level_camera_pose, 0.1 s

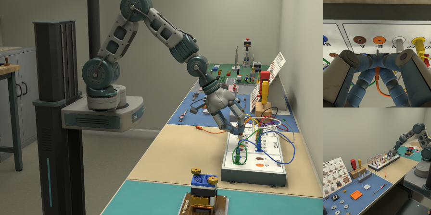R 265 423 1367, 53 84 -12, 72 -38 58, 6, tips 0 -8 157, 9 0 157, 0 18 155, -17 0 155. Base. Camera 525, 0 24 97, 100 -1 0
R566606592553584488572462558006t500500500i500500500m500500500r500500500 B500500500

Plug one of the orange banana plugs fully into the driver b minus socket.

R567610592554583488572461557000t500518489i474500482m500478487r522500487
